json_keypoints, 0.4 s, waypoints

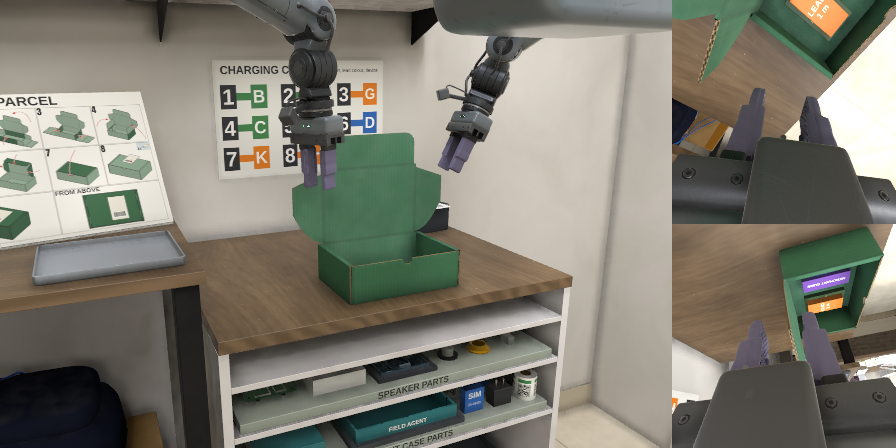R 503 -267 222, 4 47 -88, -99 15 3, 35. L 464 86 224, 0 -4 -100, -95 -33 2, 35. Base. Camera -471 575 414, 84 -47 -25, -49 -87 -1
{"right": {"points": [497.9, -323.0, 328.1, 530.2, -270.8, 221.4, 476.0, -262.5, 223.1]}, "left": {"points": [464.7, 91.8, 344.1, 438.1, 77.5, 224.7, 490.5, 95.5, 223.7]}, "base": [0.0, 0.0, 0.000]}

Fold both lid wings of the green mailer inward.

{"right": {"points": [495.7, -312.4, 311.8, 529.1, -260.0, 205.4, 474.6, -252.9, 206.0]}, "left": {"points": [543.2, 105.0, 356.6, 513.7, 101.4, 237.1, 568.8, 96.2, 236.4]}}
